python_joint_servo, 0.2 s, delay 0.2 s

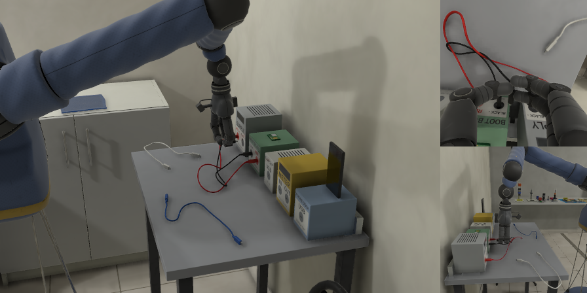R joints 115 14 -117 105 -65 14 91, 731 38 77, 7 -1 -100, 3 100 -1, 0, tips 0 -12 159, 15 3 160, -15 10 160. Torso joints 574. Camera 182 -1455 778, 31 86 -41, 94 -34 0
arm.servo_j([2.005, 0.243, -2.040, 1.827, -1.134, 0.247, 1.587])
arm.gripper.move(0.000)
arm.move_thumb(0.000, -0.012, 0.159)
arm.move_index(0.015, 0.003, 0.160)
arm.move_middle(-0.015, 0.010, 0.160)
torso.move(0.574)

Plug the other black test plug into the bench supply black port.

arm.servo_j([1.949, 0.137, -2.043, 1.697, -1.121, 0.250, 1.575])
arm.move_thumb(0.000, 0.006, 0.146)
arm.move_index(0.015, -0.011, 0.150)
arm.move_middle(-0.015, -0.006, 0.150)
